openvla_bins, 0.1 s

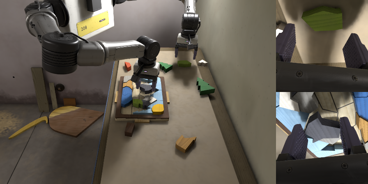R 34 -27 982, 0 79 61, -96 -17 22, 55. L 241 -189 1206, 0 79 61, -97 -15 19, 80. Base. Camera 653, 0 -79 -61

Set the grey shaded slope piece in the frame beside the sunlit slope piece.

128 130 129 128 128 128 133 128 130 130 128 131 130 217 128 128 128
